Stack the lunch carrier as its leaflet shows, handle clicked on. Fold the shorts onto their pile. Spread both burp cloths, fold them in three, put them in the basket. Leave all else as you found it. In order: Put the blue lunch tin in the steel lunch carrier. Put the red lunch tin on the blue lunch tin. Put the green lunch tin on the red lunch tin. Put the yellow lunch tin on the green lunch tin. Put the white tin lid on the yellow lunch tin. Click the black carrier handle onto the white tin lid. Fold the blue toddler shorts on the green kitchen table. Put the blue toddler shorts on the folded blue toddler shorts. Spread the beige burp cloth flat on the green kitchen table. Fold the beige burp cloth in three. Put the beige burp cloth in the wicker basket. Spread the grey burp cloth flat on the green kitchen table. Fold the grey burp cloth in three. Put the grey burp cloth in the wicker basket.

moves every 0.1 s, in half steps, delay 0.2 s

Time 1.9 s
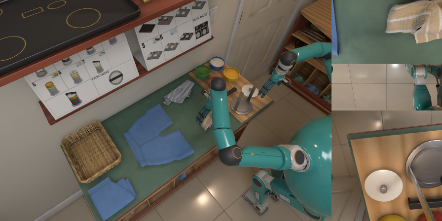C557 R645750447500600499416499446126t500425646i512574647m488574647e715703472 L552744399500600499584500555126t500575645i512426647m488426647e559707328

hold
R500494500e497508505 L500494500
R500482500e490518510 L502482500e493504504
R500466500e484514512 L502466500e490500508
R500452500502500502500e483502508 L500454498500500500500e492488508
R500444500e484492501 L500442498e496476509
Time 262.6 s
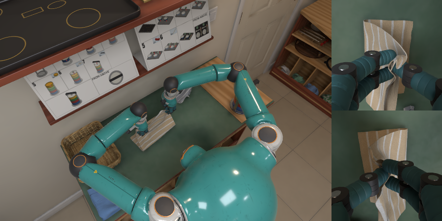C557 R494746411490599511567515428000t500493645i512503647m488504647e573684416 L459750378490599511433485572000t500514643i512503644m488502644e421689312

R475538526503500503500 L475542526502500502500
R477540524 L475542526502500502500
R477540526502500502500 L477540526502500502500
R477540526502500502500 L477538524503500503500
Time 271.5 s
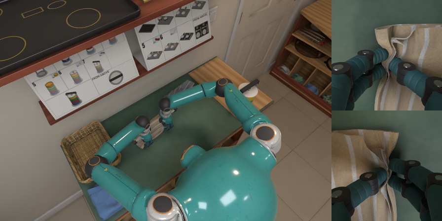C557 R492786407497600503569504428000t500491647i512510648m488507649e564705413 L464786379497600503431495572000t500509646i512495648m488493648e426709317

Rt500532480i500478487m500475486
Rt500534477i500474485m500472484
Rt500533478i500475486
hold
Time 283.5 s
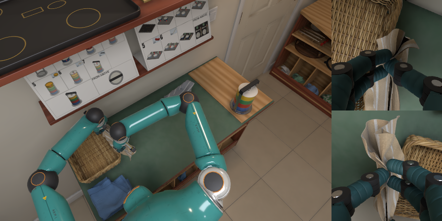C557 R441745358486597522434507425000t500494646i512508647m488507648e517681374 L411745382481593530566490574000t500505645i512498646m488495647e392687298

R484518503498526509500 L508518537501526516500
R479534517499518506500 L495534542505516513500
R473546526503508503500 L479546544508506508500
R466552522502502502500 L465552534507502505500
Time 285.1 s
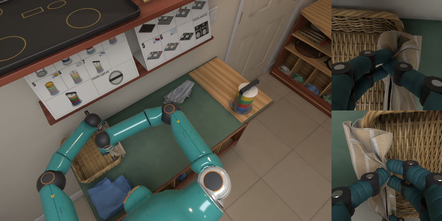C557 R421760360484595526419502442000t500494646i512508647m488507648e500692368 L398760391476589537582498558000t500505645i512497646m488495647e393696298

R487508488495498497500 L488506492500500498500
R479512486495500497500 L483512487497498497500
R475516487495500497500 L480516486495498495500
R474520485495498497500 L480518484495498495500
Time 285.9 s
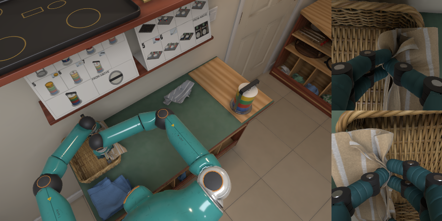C557 R414766356487597520419501442000t500494646i512508647m488507648e491697363 L392766386479592532581498558000t500505645i512497646m488495647e389698295

R479522486495500497500 L479522486495500495500
R479522486495500497500 L477520487495500495500
R478520484496500499500 L477520489495500497500
R478522484496500499500 L479524486493500497500
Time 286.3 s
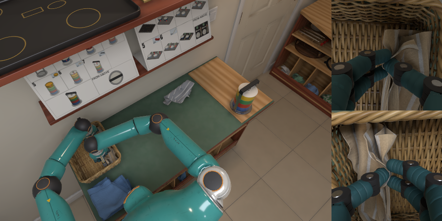C557 R409771353490598517419501442000t500494646i512508647m488507648e486700359 L387771383482594528581498558000t500505645i512497646m488495647e387701293

R480522486495500497500 L480524486493500497500
R480522484495500497500 L479520486495500497500
R478522484495500497500 L477520487495500497500
R478520482495500497500 L474520485495500497500
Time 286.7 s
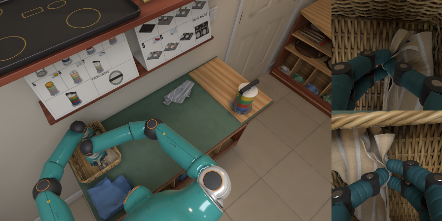C557 R404775349491599514419501442000t500494646i512508647m488507648e481703353 L382775380484596524581499558000t500505645i512497646m488495647e387704293

R478518482 L476520485495500497500
R476516483498500498500 L476516485495500497500
R476516483495500497500 L476514485
R482512485 L481512488498500498500
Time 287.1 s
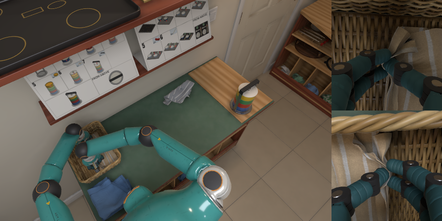C557 R399779346493599511419501442000t500494646i512508647m488507648e475707346 L377780376487597521581499558000t500505645i512497646m488495647e386706291

R488508490 L488508492
L493502497
hold
hold
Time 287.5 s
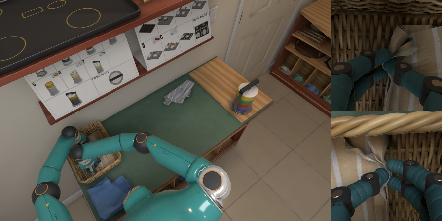C557 R395782343494599509419501442000t500494646i512508647m488507648e472708342 L374782374488597519581499558000t500505645i512497646m488495647e385707290

hold
hold
Le503490505
hold
Ri500476487m500473484 Lt500472481i500522487e503484505
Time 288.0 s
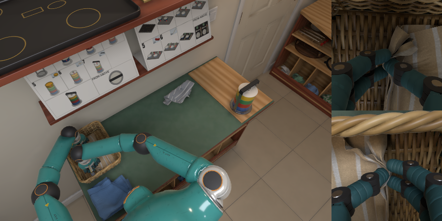C557 R395782343494599509419501442000t500494646i512508647m488507648e472708342 L374782374488597519581499558000t500505645i512497646m488495647e385706290

R500502498501500496500t500521487i500485492m500483490 L500502498502500498500t500481488i500513492m500516491
R500500498503500493500t500499496i500501497m500501496 L498498500505502493500t500502497i500495498m500497497
R499498496505500493500t500484500i500513500m500514499 L498500498505502493500t500517500i500482500m500484499
R498498498507502492500t500481500i500515500m500516499 L498500500507502492500t500520501i500480501m500482500
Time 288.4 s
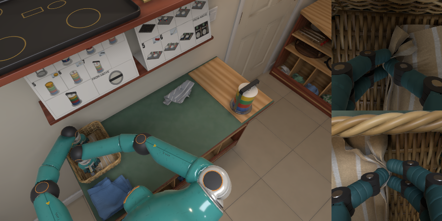C557 R395782343496599510419503442000t500494646i512508647m488507648e470708339 L374781374489597520581497558000t500505645i512497646m488495647e384704290

R498498500507502492500t500481501i500515501m500517500 L500498500507502492500t500519502i500482501m500483501
R500500500505500493500t500492500i500507500m500508500 L498500498505502493500t500508501i500492501m500492501
R500500500505500493500t500499500i500502500m500502500 L498500498505502493500t500501500i500498500m500498500
R498500500505502493500 L498498498505502493500
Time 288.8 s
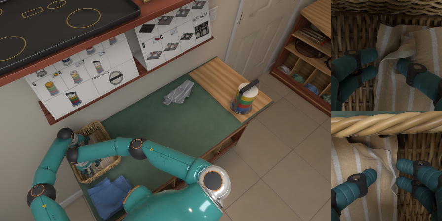C557 R395781343502599514419509442030t500476645i512522646m488522646e467707334 L373781374495597524582490556029t500524645i512478646m488478646e382705288

R498500498503502495500
hold
R502500502502500500500
hold
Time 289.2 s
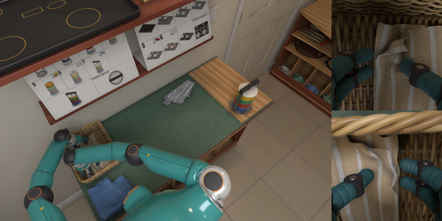C557 R395781343506598516419514443029t500476645i512523646m488523646e464708329 L373781373499596527582486555030t500524645i512477647m488477646e380705286

R500500500
R500496500 L500498500
R502478502501498506500 L504480501503500505500
R507458503502498510500 L509458502505498511500
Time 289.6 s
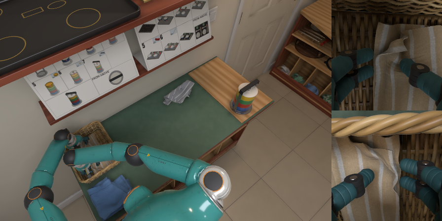C557 R395781343506598517419515443029t500476645i512523646m488523646e465707329 L373781373499596527582486555030t500524645i512477647m488477646e380705286

R511448504503500512500e533462566 L513448501505496513500
R513448501503500512500e534460560 L515450501505498511500
R518452500503498512500e534464554 L516452500505498511500
R521450502505498511500 L521450502505498511500
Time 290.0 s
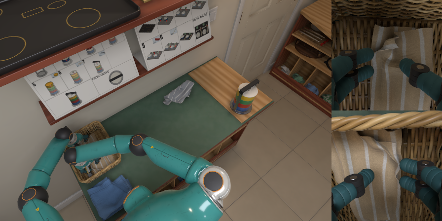C557 R397772344499598519418510443029t500476645i512523646m488523646e471700343 L375773374491595530582490556030t500524645i512477647m488477646e377698284

R525452501505498511500 L527452500506498511500
R528458498505498511500 L528458498505496511500
R524460499506498511500 L524458499505496511500
R520464500504500509500 L520464500504498509500
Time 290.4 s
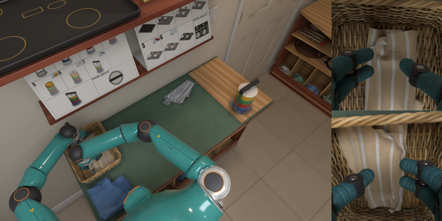C557 R402762344490597522419504442029t500476645i512523646m488523646e479693353 L380762374483593534582495557030t500524645i512477647m488477646e376690283

R513478501 L512480499
R504494501500500500500
hold
hold
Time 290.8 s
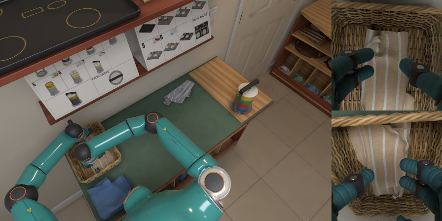C557 R405756344484596524419501442029t500476645i512523646m488523646e483690357 L383756374477591535581498558030t500524645i512477647m488477646e377687283

R521494512502500502500 L508496490
R544488525 L516494478
R564486537503500503500 L519494473e491482488
R573484545503500503500 L519494473498500500500
